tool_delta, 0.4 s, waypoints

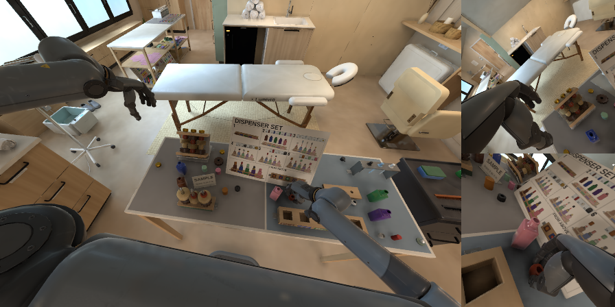R 289 696 275, 0 100 0, -41 0 91, 22, tips 17 28 123, 25 66 124, 6 67 124, -14 61 121. L -305 337 455, 0 100 -1, -25 -1 -97, 63, tips 17 -7 124, 27 -86 125, 6 -87 125, -16 -86 121. Base. Camera 1580, 0 79 61, 100 0 0

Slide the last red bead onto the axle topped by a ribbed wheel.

R500501426500500500485t500506499i500496500m500497499r500501500 L500500500500500500501t500500500i500500500m500500500r500500500 B500500500
